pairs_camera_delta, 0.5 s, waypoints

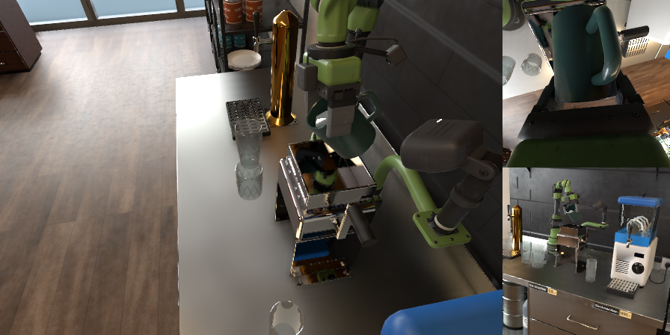R 127 -82 509, 7 85 52, 24 49 -84, 74. Camera 721, -2 -68 -73

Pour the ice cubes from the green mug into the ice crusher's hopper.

position x=+84 y=+21 z=+29 rotation rx=+10.6 ry=+22.1 rz=-19.1 grip=-10
